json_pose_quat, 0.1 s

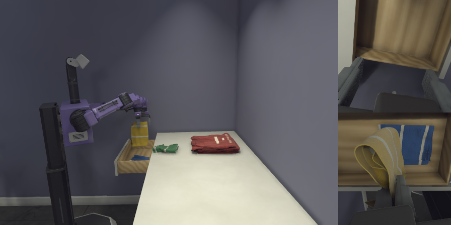R 501 116 982, 0 1 -100, -25 -97 -2, 8. L 602 310 932, -3 -8 -100, -91 41 0, 89. Base. Camera 59 -1595 1456, 38 90 -21, 92 -39 -3
{"right": {"position": [0.501, 0.116, 0.982], "rotation": [0.008, -0.992, 0.128, -0.002], "gripper": 0.008}, "left": {"position": [0.602, 0.310, 0.932], "rotation": [0.035, 0.542, -0.839, 0.023], "gripper": 0.089}, "base": [0.000, 0.000, 0.000]}

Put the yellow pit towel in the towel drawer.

{"right": {"position": [0.506, 0.154, 0.960], "rotation": [0.032, -0.979, 0.199, -0.008], "gripper": 0.005}}
